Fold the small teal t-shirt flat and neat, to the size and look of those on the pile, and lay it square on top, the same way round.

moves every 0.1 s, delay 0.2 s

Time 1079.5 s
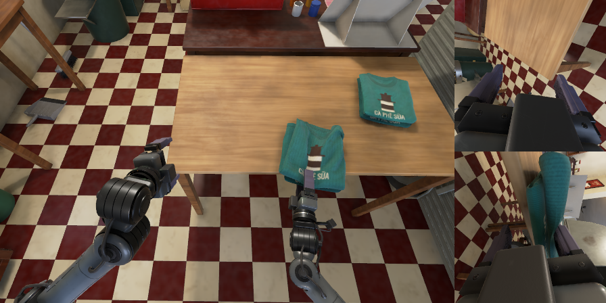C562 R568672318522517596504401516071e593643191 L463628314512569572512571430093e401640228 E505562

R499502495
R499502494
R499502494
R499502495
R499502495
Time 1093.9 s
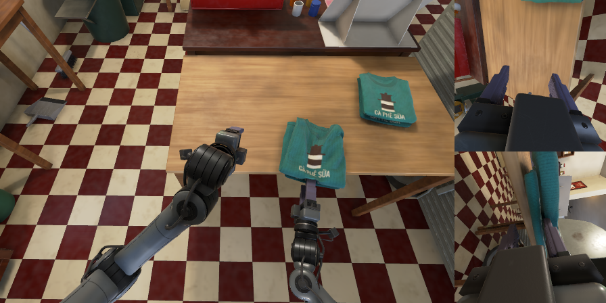C562 R570671312522505597501400505046e594643187 L512629327528572563480569430067e439641247 E505562

L535503507500509502500
L533503506500510503495
L532504506500510503500
L528504505500508502500
L516502503500505501500
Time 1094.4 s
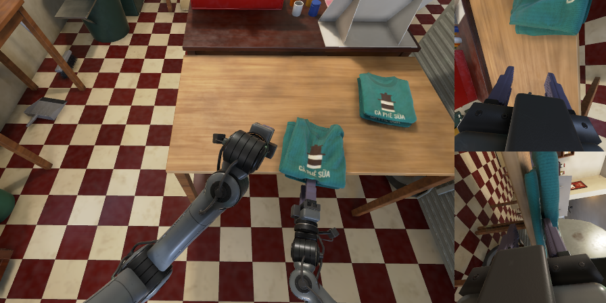C562 R570671312522505597501400505046e594643187 L532631331535575556464566435057e458638247 E505562

L505500500
hold
Le496500502
hold
hold
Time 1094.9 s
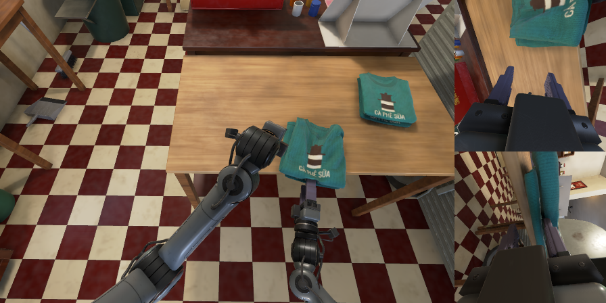C562 R570671312522505597501400505046e594643187 L536632332537575555460566436057e461637247 E505562

L503501501499501500495e501498504
L513503501499504501500e508494507
L522504503500507502494
L526505503500507502500
L525508502499505501500
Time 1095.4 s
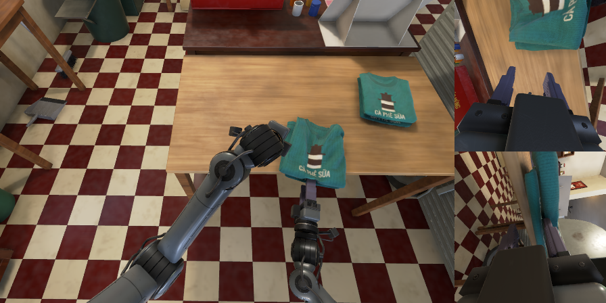C562 R569671312522505597501400505046e594643187 L542633333539576552456565438051e463635250 E505562

L524513502e504491511
L524516502
L522519503
L519521502
L515520501
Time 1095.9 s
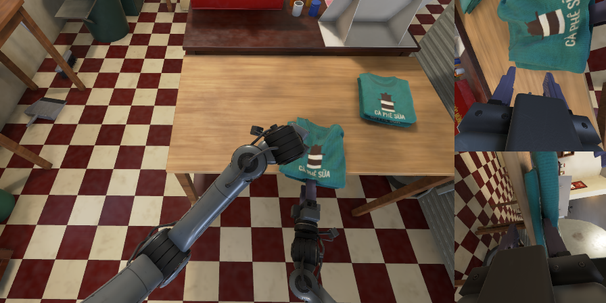C562 R570671312522505597501400505046e594643187 L555641334540577550452564440051e466630256 E505562

L510518500
L505515500
L501512500
L500511500
L500511500
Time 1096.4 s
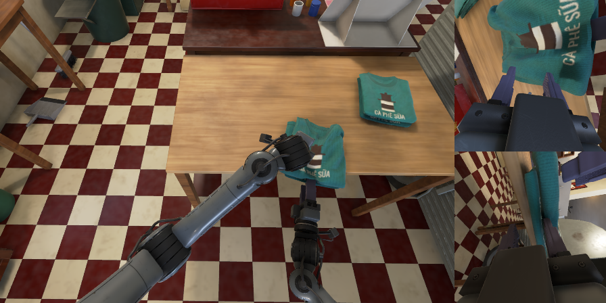C562 R570671312522505597501400505046e594643187 L560650334540577550452564440051e466629257 E505562

L500509500
L500508500
L500507500
L500506499
L500504499
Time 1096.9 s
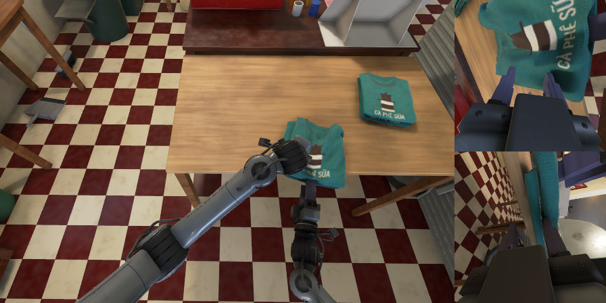C562 R570671312522505597501400505046e594643187 L560655334540577550452564440050e465630257 E505562

L500503500
L500502501
L500502500
hold
hold
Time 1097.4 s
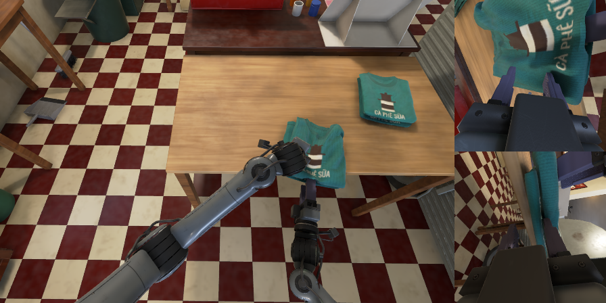C562 R570671312522505597501400505046e594643187 L560656334540577550452564440050e464630257 E505562

L500501500
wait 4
R500500501
hold
R501500502
R501500503
R501500504
R501500504
R501501504500500500500
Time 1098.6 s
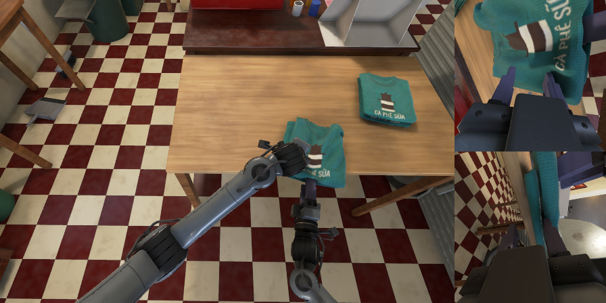C562 R570671313522505597501400505046e594643188 L560657334540577550452564440050e464630257 E505562

hold
R500500503
R501500504500500500500
R501500505
hold
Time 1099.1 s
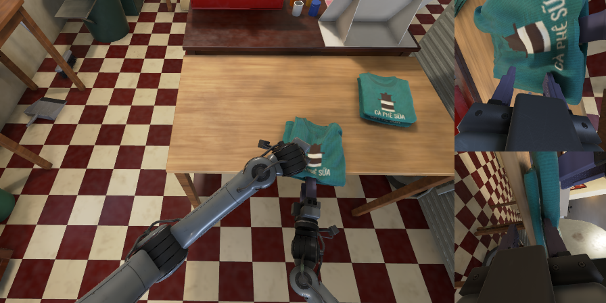C562 R570671315522504597501400504046e593643189 L560657334540577550452564440050e464630257 E505562

R500501502
R501501503
R501500503500500500500
R501500504
hold
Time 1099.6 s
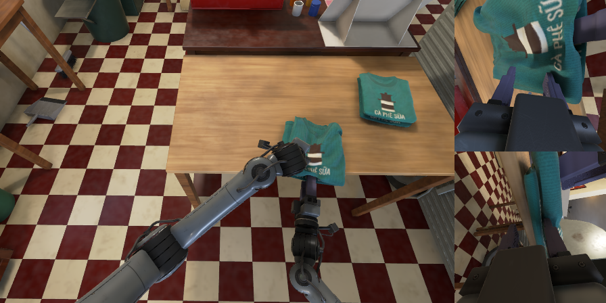C562 R571671316522504597501400504046e593643190 L560657334540577550452564440050e464630257 E505562

R500501502
R500501502
R500500502500500500500
R501500502
hold
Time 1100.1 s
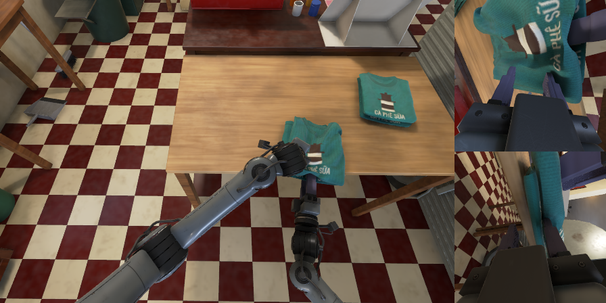C562 R571671317522504597501400503046e593643191 L560657334540577550452564440050e464630257 E505562

hold
R500500500
hold
R500500500500500500497
hold
R500499500501500500493
R500498500
R500500500500500500495
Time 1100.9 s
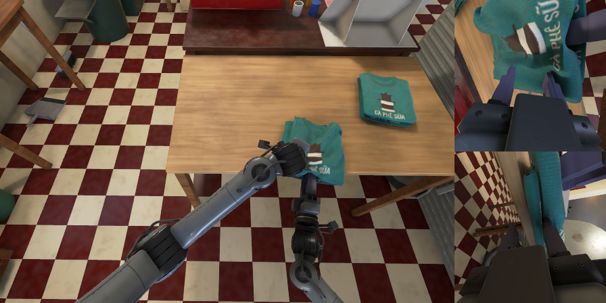C562 R571670318522502597501400502040e593643191 L560657334540577550452564440050e464630257 E505562

R500498500
R500499500500500500494
R500498500501500500500
R500499500501500500495
R500498500
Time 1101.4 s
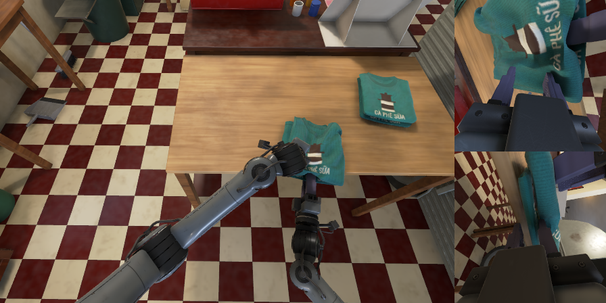C562 R571669318522501597500400501029e593643191 L560657334540577550452564440050e464630257 E505562

R500498500500500500500
hold
R500498500501500500492
R500498500
R500499500
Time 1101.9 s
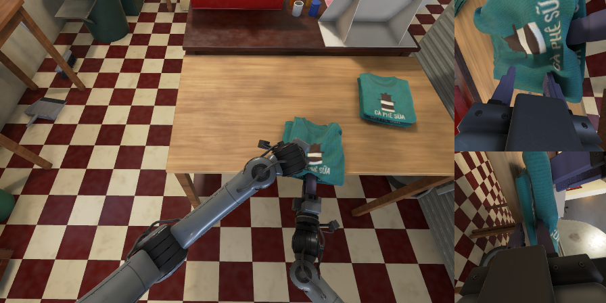C562 R571668318522500597500400500018e593643191 L560657334540577550452564440050e464630257 E505562

R500498500500500500491
R500498500500500500491
R500499500500500500493
R500499501500500500493
R500499501500500500493
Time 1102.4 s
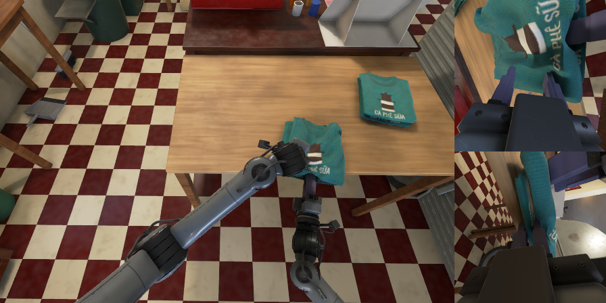C562 R571667318522500597500400500013e593643191 L560657334540577550452564440050e464630257 E505562

hold
R500500500
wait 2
L500499500
L500498500
L500496500
L500494499
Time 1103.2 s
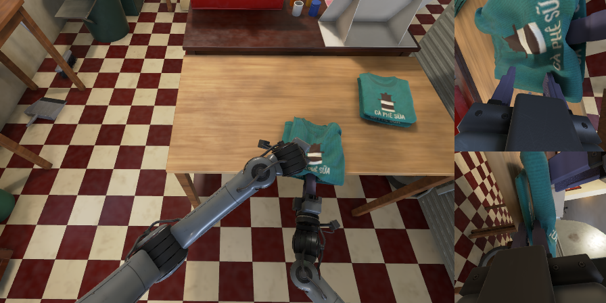C562 R571667318522500597500400500013e593643191 L560656334540577550452564440050e465630257 E505562

L500492499
L500491500
L500490500
L500489500
L499488500
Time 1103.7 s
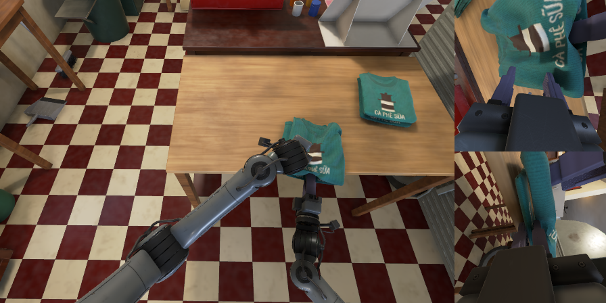C562 R571667318522500597500400500013e593643191 L560652334540577550452564440051e465629257 E505562

L498488500500500500503
L498488500501500500500
L497487500501500500507
L493487501501500499500
L490487501501500499504
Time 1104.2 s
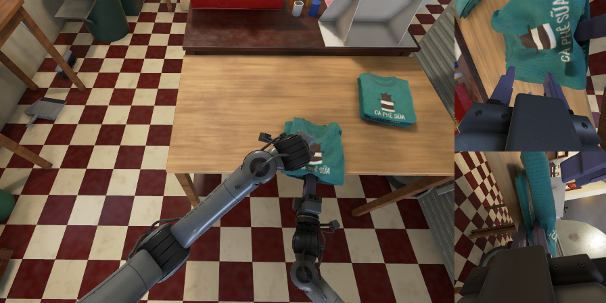C562 R571667318522500597500400500013e593643191 L559645334540576551452565440058e466629257 E505562

R500499500 L487487501501500499500
R500497500 L485486502501500499504
R500495500 L482487502501500499500
R500494500501500500500 L480486502501500499504
R500494500 L477485502502500499500
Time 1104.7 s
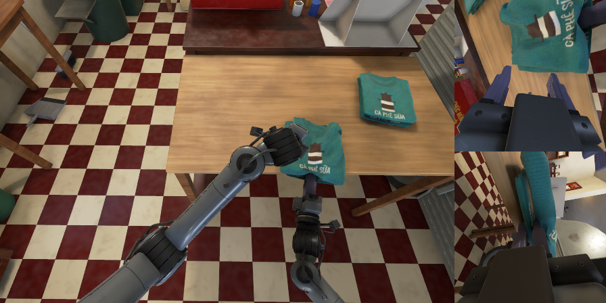C562 R571666318522501597500400501013e594643191 L551637335542574552454567442066e463632255 E505562

R500494500 L477487502
R500496500 L485492502
Le497497506
Le493493514
Le493493514
